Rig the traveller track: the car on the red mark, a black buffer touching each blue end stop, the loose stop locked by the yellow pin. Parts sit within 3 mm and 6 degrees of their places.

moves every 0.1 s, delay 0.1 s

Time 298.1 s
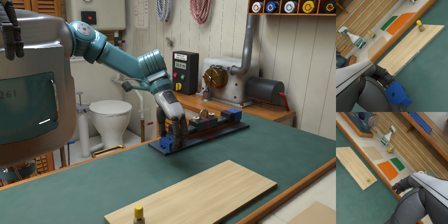C519 R422518386500600500575500434096t515488623i521606624m504606625e352488353 L499584431501600499439501579039t515483624i524429626m506429625e486562519

L480502526
L494502519
L500501511
hold
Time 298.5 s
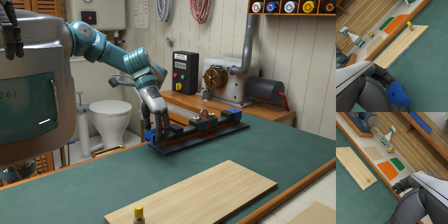C519 R422518387500600500575500434096t515488623i521606624m504606625e352488353 L490585441501600499439501579039t515483624i524429626m506429625e485560531

hold
hold
L503501501501501500500
L505501503
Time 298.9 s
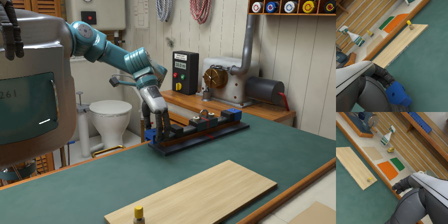C519 R422518386500600500575500434096t515488623i521606624m504606625e352488353 L490585443500600500439500579039t515483624i524429626m506429625e484560532

L506500504500501500500
L506500505
L507500505
L507500506
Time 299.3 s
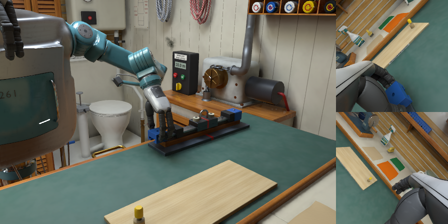C519 R422518386500600500575500434096t515488623i521606624m504606625e352488353 L493585445500600500440500580039t515483624i524429626m506429625e484559534

L509500507
L511500508
L511500509
L510500508
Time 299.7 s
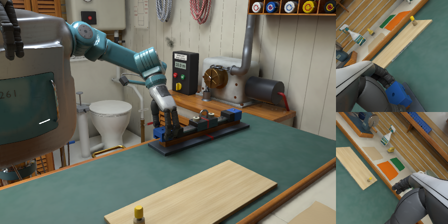C519 R422518386500600500575500434096t515488623i521606624m504606625e352488353 L497585448500600500440500580039t515483624i524429626m506429626e484556538

L508500506
L507500505
L506500504
L505500504
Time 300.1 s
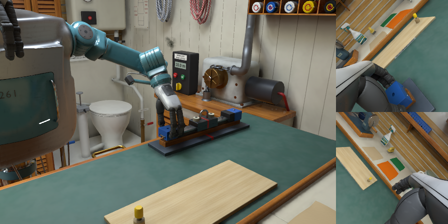C519 R422518386500600500575500434096t515488623i521606624m504606625e352488353 L500585450500600500440500580039t515483624i524429626m506429625e483554541

hold
L501500501
hold
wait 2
L500500500500501500500t500483497i499508498m500508497
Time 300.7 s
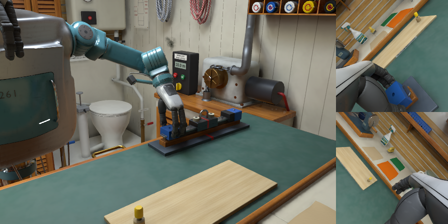C519 R422518386500600500575500434096t515488623i521606624m504606625e352488353 L501585451500600500440500580039t515483624i524429626m506429625e483553542

Lt500494499i500503499m500503499
Lt500501500i500499500m500499500
L499499500t500501500i500499500m500499500
L499498500t500502500i500498500m500498500
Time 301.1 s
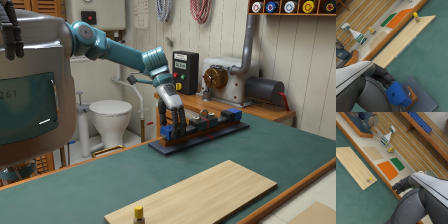C519 R422518386500600500575500434096t515488623i521606624m504606625e352488353 L501585451500600500441500581041t515484624i524429625m506429626e483553542

L500494500t500502500i500497500m500498500
L500484499t500505500i500493500m500493500
L499475495t500506500i500491500m500490500
L497477479500499500500t500503500m500492500
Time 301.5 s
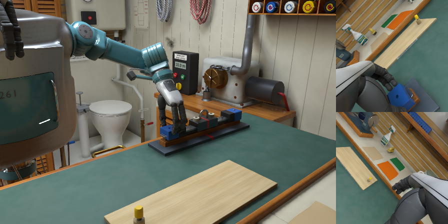C519 R422518387500600500575500434096t515488623i521606624m504606625e352488353 L501581451500600500441500581050t515488624i524423626m506424626e484552542

L495485462t501500500
L493493451t500499500
L492498447t500499500
L492500447
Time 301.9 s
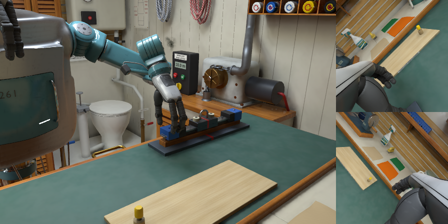C519 R422518386500600500575500434096t515488623i521606624m504606625e352488353 L499575435500600500440500580057t515489624i524418625m506418626e489557524

L492501447
L492501447
L491501447
L492500447
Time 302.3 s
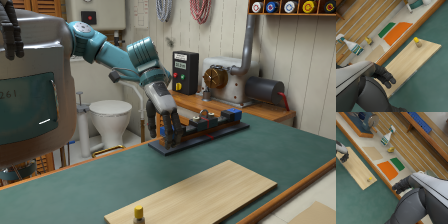C519 R422518386500600500575500434096t515488623i521606624m504606625e352488353 L495575415500600501440499580057t515489624i524418625m506418626e488559500

L492500447
L492501447499499500500e488488455
L492501447
L493501447
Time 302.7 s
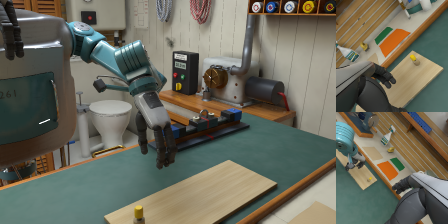C519 R422518386500600500575500434096t515488623i521606624m504606625e352488353 L491576390499600501440499580057t515489624i524418625m506418626e484555479

L492502447
L493501450
L494501456e478477465
L496501467e484477475
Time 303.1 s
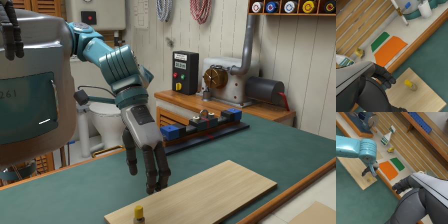C519 R422518386500600500575500434096t515488623i521606624m504606625e352488353 L487576368499600501440499580057t515489624i524418625m506418626e474548460

L498501479e490482485
L500501490
L501500496
hold
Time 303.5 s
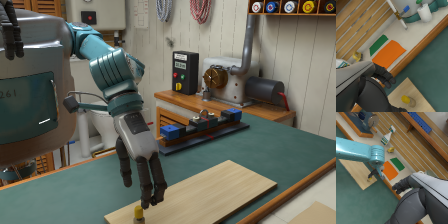C519 R422518386500600500575500434096t515488623i521606624m504606625e352488353 L486576360500600501440499580057t515489624i524418625m506418626e468540452

hold
L500511500t500497500i500503500m500503500e503503503
L500522500t500491500i500508500m500509500e503505504
L500524501t500488500i500512500m500513500e503504504
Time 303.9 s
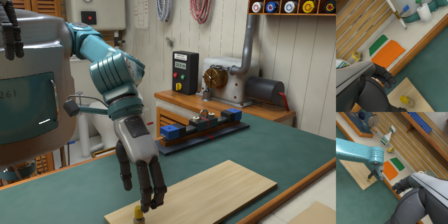C519 R422518387500600500575500434096t515488623i521606624m504606625e352488353 L486579360500600500440500580054t515488624i524419625m506419626e468540452

L500518501t500496500i500504500m500504500e502501503
L500510500t500494499i500503499m500503499e501500501
Lt499500500i500503500m500503500
Lt500497500m500504500
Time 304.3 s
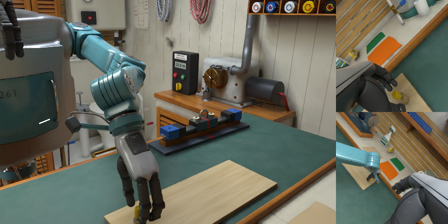C519 R422518387500600500575500434096t515488623i521606624m504606625e352488353 L486586360500600500440500580039t515480624i524426625m506427626e469541453

Lt500500501i500501500m500501500
Lt501491499i499503500m500504499
Lt500498500i500503500m500503500
Lt500493500i500509500m500509500
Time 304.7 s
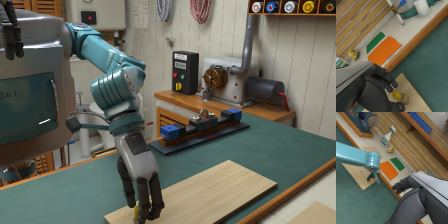C519 R422518387500600500575500434096t515488623i521606624m504606625e352488353 L486586360500600500440500580030t515475624i523430625m506431625e469541453

Lt500491500i500512500m500510500
Lt500497499i500501499m500501499
Lt501492498i499503499m500503499
Lt500498500i500503500m500503500
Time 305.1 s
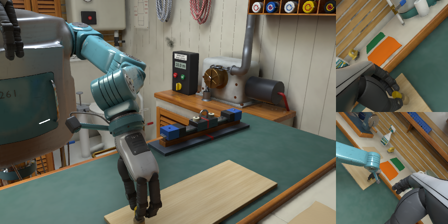C519 R422518386500600500575500434096t515488623i521606624m504606625e352488353 L486586360500600500440500580015t515469624i524439625m506438625e469541453

Lt500499501i500503501m500504501
Lt499502501i501504500m500503500
Lt500498499i500500499m500500499
Lt501492497i499502498m500501498
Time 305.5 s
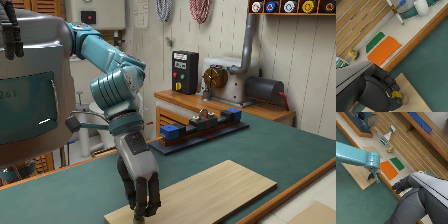C519 R422518386500600500575500434096t515488623i521606624m504606625e352488353 L486586360500600500440500580012t515468624i524441625m506442625e469541453

L500499500t501488496i499503498m500504498
L500490500t501490497e503492501
L500479501i499505499e506484501
L501470504m499505498e509482504
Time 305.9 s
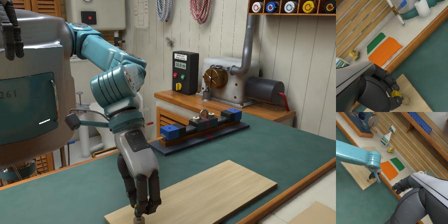C519 R422518386500600500575500434096t515488623i521606624m504606625e352488353 L486583360500600500440500580009t516465623i524441625m507442624e470540453

L502466511i499506499e513484509
L504471527
L507480544
L508489554
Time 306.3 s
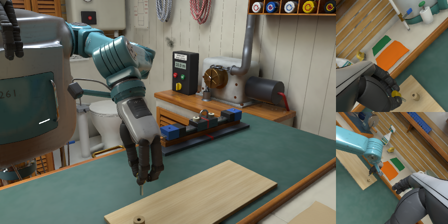C519 R422518386500600500575500434096t515488623i521606624m504606625e352488353 L487571365500600500440500580009t516465623i524441625m506442624e476534458

L508494557t500490497m500505498
L508495557
L508495557
L509495557
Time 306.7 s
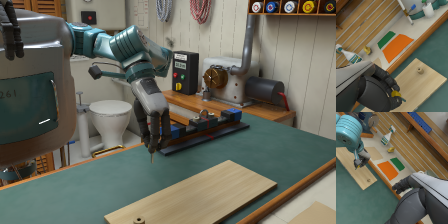C519 R422518386500600500575500434096t515488623i521606624m504606625e352488353 L491567392500600499440501580008t516465623i524442625m506442624e490538478

L509495557
L509494557
L508495557
L508495557
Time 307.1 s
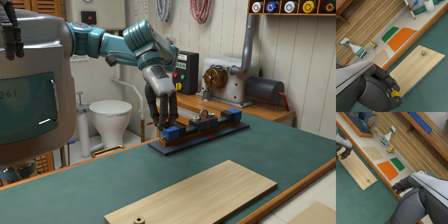C519 R422518386500600500575500434096t515488623i521606624m504606625e352488353 L495564416500600499440501580008t516465623i524442625m506442624e495539501

L508495557
L508495557
L508497555
L507507546
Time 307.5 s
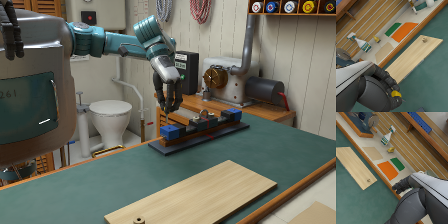C519 R422518386500600500575500434096t515488623i521606624m504606625e352488353 L498562437500600499440501580008t516465623i524442625m506442624e495537525

L506517534
L503521519
L502518507
L500511501
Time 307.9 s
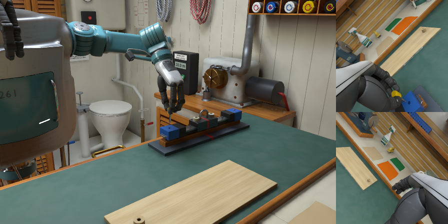C519 R422518387500600500575500434096t515488623i521606624m504606625e352488353 L501569452500600500440500580008t516465623i524442625m506442624e489534543

hold
hold
L500500500
hold
L500502501498500499500
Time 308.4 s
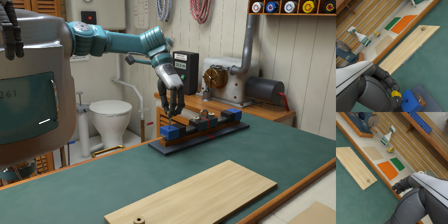C519 R422518386500600500575500434096t515488623i521606624m504606625e352488353 L501570452500600500440500580008t516465623i524442625m506442624e488535544

L499504502496500499500
L498504502496500499500
L499504501
L500505500
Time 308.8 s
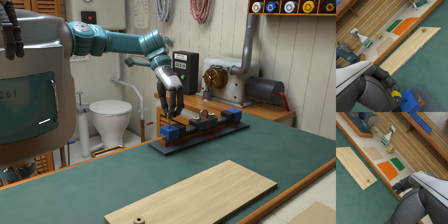C519 R422518387500600500575500434096t515488623i521606624m504606625e352488353 L500572452501600495440504580008t516465623i524442625m506442624e487534547

L500506500
L500508500
L500509500
L500510500i499506498m500504499
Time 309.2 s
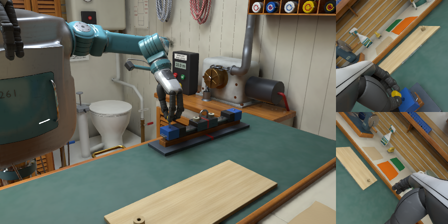C519 R422518386500600500575500434096t515488623i521606624m504606625e352488353 L500575452501600495440504580008t516465623i524442625m506442624e486535547

L500510500
L500509500
L500508500
L500505500
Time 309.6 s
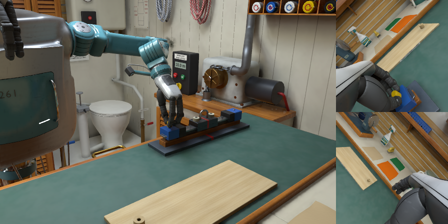C519 R422518386500600500575500434096t515488623i521606624m504606625e352488353 L500579452501600495440504580008t516465623i524442625m506442625e486536547

hold
hold
Lt500495499i499503499m500502499
L500501500500501500500t501500500i500501500m500501500
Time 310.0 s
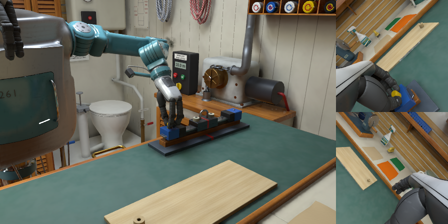C519 R422518386500600500575500434096t515488623i521606624m504606625e352488353 L500580452501600495440505580008t516465623i524442625m506442625e486537547

L500500500t500501500i500499500m500499500
L500497500t500501500i500498500m500498500
L500487500t500502500i500497500m500497500
L499476501t500502500i500497500m500497500
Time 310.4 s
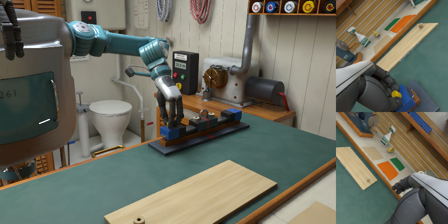C519 R422518386500600500575500434096t515488623i521606624m504606625e352488353 L500579452501600496440504580012t516467624i524440625m506441625e486536547

L497466504500499500500t500509500i500490500m500490500
L494461508501499500500t499515501i500486500m500485500
L491462512503499501500t499517501i500484500m500483500
L489467514504500501500t500511500e500485503
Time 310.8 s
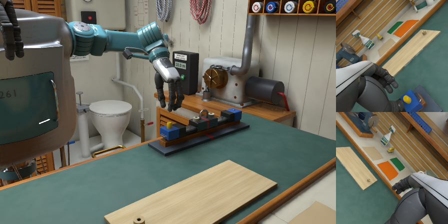C519 R422518386500600500575500434096t515488623i521606624m504606625e352488353 L499564455501600496439504579033t515477624i524429625m506429625e486533548

L491476511503500501500t500506500
L494484507502500501500
L497493504
hold
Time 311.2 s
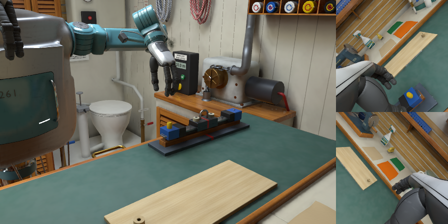C519 R422518387500600500575500434096t515488623i521606624m504606625e352488353 L495555459500600500439500580050t515485624i524421625m506420625e486528549

hold
hold
hold
hold
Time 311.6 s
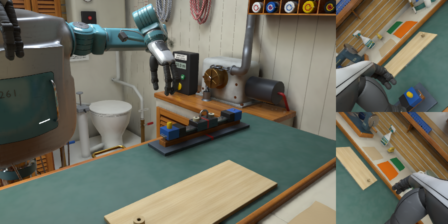C519 R422518386500600500575500434096t515488623i521606624m504606625e352488353 L495555459500600500439500580051t515486624i524421625m506420625e486528549

hold
hold
hold
hold
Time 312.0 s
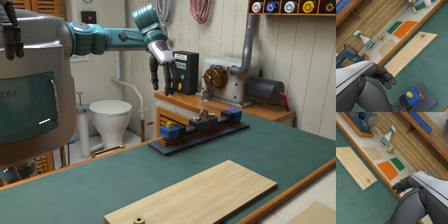C519 R422518386500600500575500434096t515488623i521606624m504606625e352488353 L495555459500600500439500580051t515486624i524421625m506420625e486528549

done
